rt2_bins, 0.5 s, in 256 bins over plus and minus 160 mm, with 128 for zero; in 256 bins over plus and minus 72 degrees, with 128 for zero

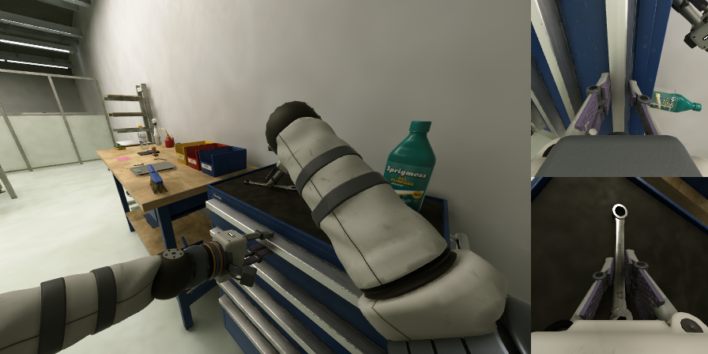R 502 -544 165, 60 5 -80, 40 -88 24, 17. L 341 -337 101, 0 -94 -33, 0 -33 94, 28. Camera 89 -69 413, 64 -69 -34, -73 -68 0

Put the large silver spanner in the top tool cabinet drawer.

0 128 128 128 128 128 128 231 128 172 128 128 128 128 254
